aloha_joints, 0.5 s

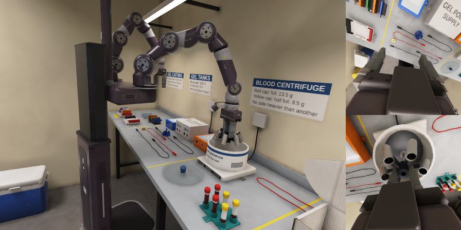R joints 52 49 13 93 1 25 -37, 322 -524 179, 1 0 -100, -27 -96 0, 30. L joints -9 12 15 114 0 39 9, 390 136 353, 0 0 -100, 0 -100 0, 94. Torso joints 861. Base. Camera -461 -993 464, 65 73 -23, 76 -65 5
[-0.155, 0.210, 0.260, 1.991, -0.001, 0.682, 0.156, 1.00, 0.912, 0.853, 0.225, 1.621, 0.014, 0.436, -0.651, 0.31, 0.861, 0.000, 0.000, 0.000]

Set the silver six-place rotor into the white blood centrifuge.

[-0.154, 0.209, 0.260, 1.992, 0.000, 0.681, 0.155, 1.00, 0.911, 0.978, 0.257, 1.541, 0.012, 0.347, -0.643, 0.00, 0.861, 0.000, 0.000, 0.000]
